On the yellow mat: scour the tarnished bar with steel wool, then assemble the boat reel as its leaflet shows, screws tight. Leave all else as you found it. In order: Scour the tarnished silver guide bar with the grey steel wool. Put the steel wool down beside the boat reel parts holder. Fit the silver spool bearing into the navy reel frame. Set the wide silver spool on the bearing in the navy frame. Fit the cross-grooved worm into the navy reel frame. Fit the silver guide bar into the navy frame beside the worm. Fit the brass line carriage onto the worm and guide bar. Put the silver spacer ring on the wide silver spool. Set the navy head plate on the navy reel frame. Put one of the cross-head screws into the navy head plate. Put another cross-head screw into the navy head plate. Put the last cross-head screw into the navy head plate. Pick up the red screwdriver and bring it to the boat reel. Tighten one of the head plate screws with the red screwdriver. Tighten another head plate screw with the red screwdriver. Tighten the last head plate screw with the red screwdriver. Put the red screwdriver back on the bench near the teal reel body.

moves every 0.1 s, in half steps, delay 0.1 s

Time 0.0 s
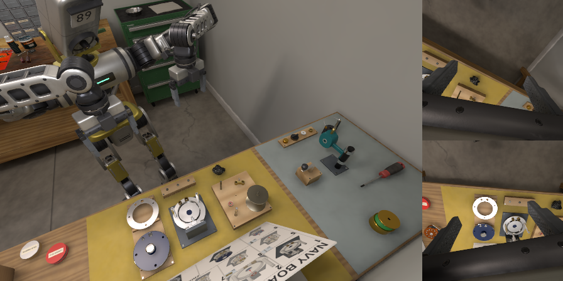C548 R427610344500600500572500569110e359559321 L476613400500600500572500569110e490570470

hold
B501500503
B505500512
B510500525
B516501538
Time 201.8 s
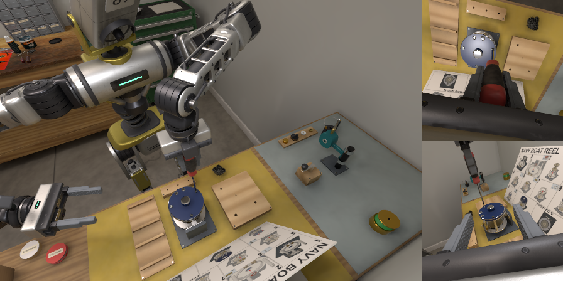C548 R427615299597518518518500402066e316587327 L482611323500600500587500550029e516548386

L500498500500386500500
L500500500500386500500e480472504
L502500502500386498500
L502500502500392498500
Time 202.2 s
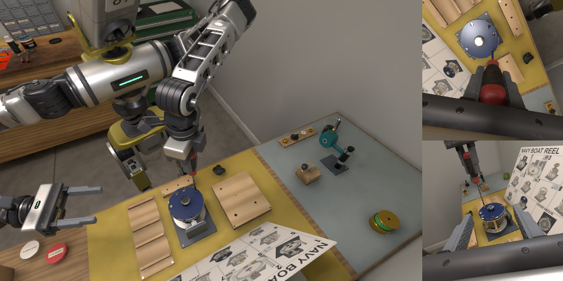C548 R427615299597518518518500402066e316587327 L482611323500600500521500598029e512543387

L500508502500416500500e482480502
L500514500500452500500
L500512500498518500500
L500508500500578500500
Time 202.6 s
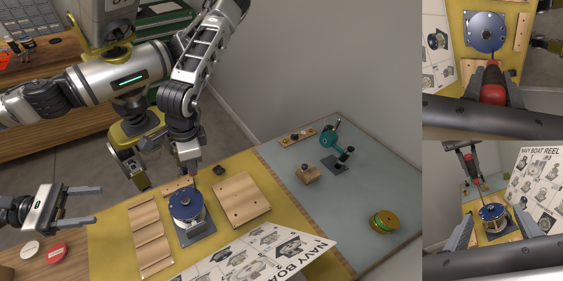C548 R427615299597517518518500402066e316586327 L482613324500600500473500596029e509538388

L500506498500606500500e523528494
L500506498500612500500
L500506498500614500500e519528494
L500506498500616500500
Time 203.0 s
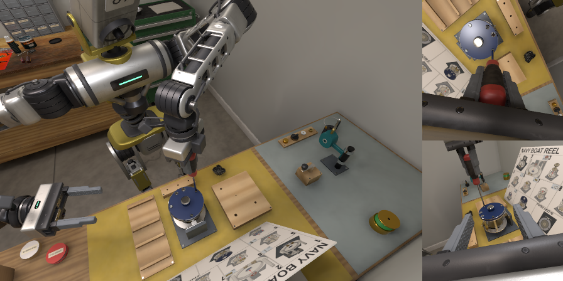C548 R427615299597518518518500402066e316586327 L482613323500600500545500589029e513543387

L500506498500614500500
L500506498500614500500e517528494
L500506498500614500500
L500506500500614500500e513524495
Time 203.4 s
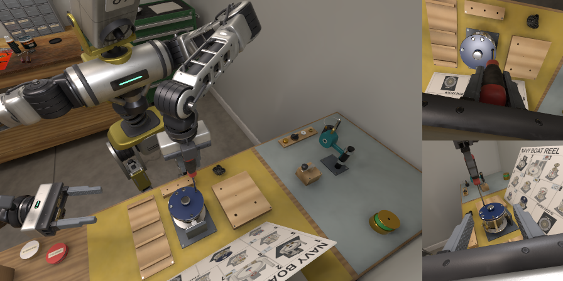C548 R427615299597518518518500402066e316586327 L482613323500600500596500527029e516549386

L500506500500614500500
L500506500500616500500e511524495
L500506500500616500500
L500506500500614500500e509522495
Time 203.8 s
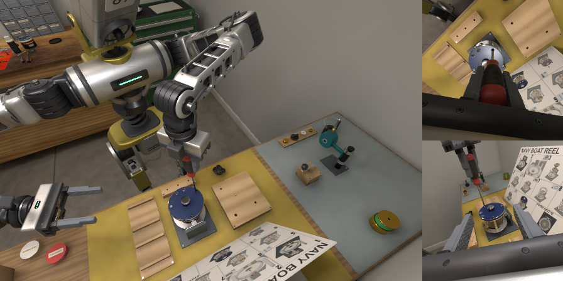C548 R427615299597518518518500402066e316586327 L481613323500600500585500448029e519554385

L500506500500614500500
L500508502500614500500
L500506502500614500500e508522497
L502506502500614500500
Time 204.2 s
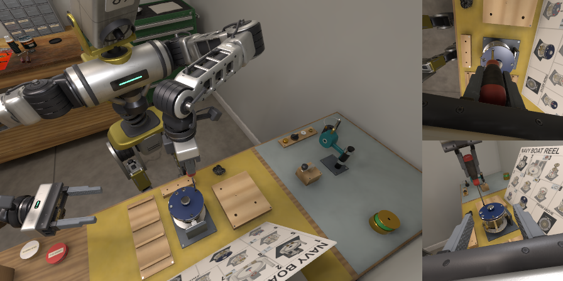C548 R427615299597518518518500402066e316586327 L481613324500600500520500402029e520558384

L502506500502614500500e506518499
L502506500502614500500
L502506502500614500500
L504506502500614502500e508518501
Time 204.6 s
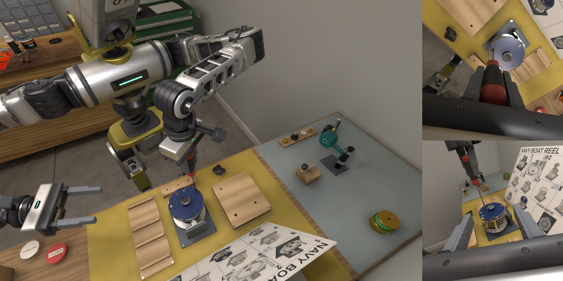C548 R427615299597518518518500402066e316587327 L481613324500600500442500418029e521562383

L504506500502614502500
L502506500502608500500
L502506500500570500500
L502506500500528500500
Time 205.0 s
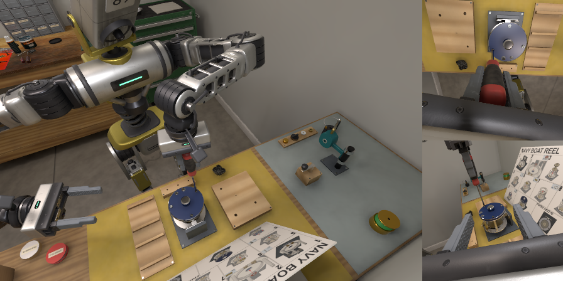C548 R427615299597518518518500402066e316587327 L481613324500600500402500481029e522565383

hold
hold
L500498500500482500500e500488504
L500490500500458500500
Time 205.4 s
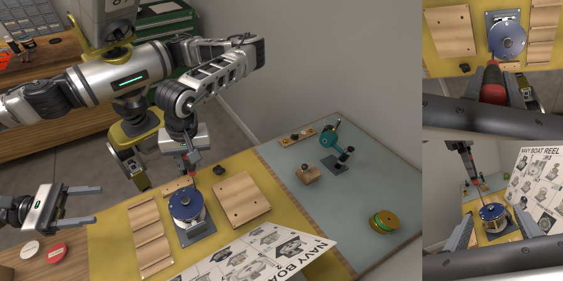C548 R427615299597518518518500402066e316587327 L481613324500600500401500485029e523566383

L500488500500426500500
L498494500500402500500
L498498500500390500500e496482504
L498500498500388500500
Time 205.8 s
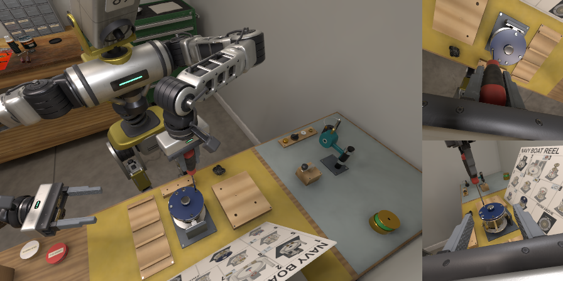C548 R427615299597518518518500402066e316587327 L481611324500600500426500433029e522563383

L498498498500386498500e494478503
L500500498500386500500
L500498498500386500500e494480503
L500500498500386500500
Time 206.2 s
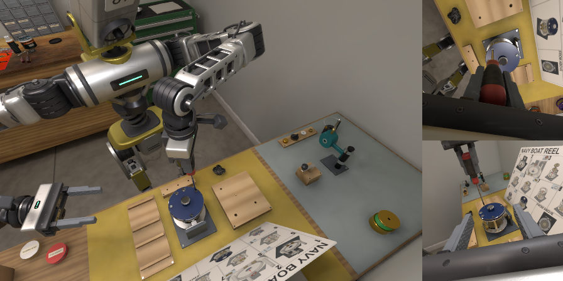C548 R427615299597517518518500402066e316586327 L481611323500600500500500400029e521559384

L500500498500386500500e491478505
L502500498500386500500
L502498498500388500500
L500498500500388500500e489476505
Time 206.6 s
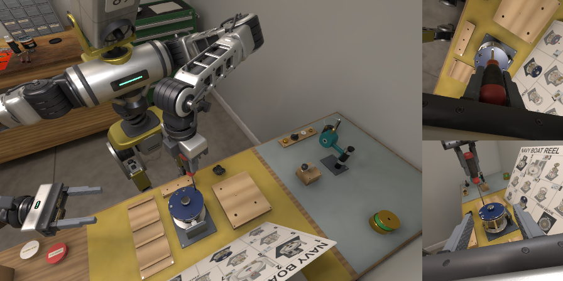C548 R427615299597518518518500402066e316587327 L481611323500600500574500433029e519555385

L502500500500386500500
L502500500500386500500
L502500500500386500500e487474505
L502498500500386498500
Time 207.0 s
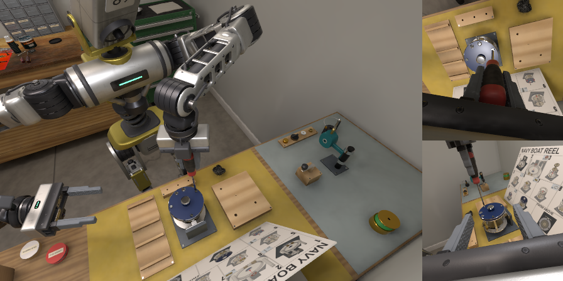C548 R427615299597518518518500402066e316587327 L482611323500600500599500510029e517551386

L502498500500386500500
L502500500500388500500e483474506
L502500502500388500500
L500498502498386500500
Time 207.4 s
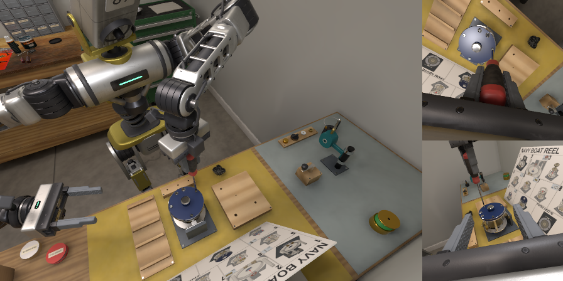C548 R428615299597518518518500402066e316586327 L482611323500600500560500580029e514545387

L500500502500386500500e477472506
L502502502500392500500
L500508500500416498500
L500512502500452500500
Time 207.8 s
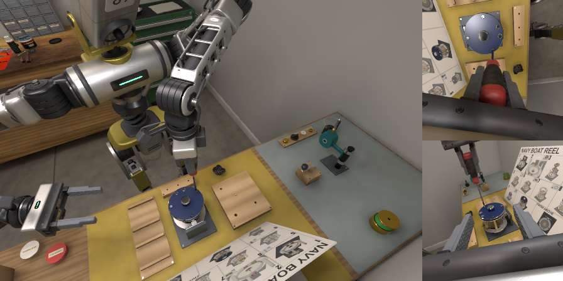C548 R427615299597518518518500402066e316586327 L482612324500600500484500599029e510539388

L500512500500518500500
L500508500500576500500e515518495
L500506498500606500500e519524494
L500508498500614500500
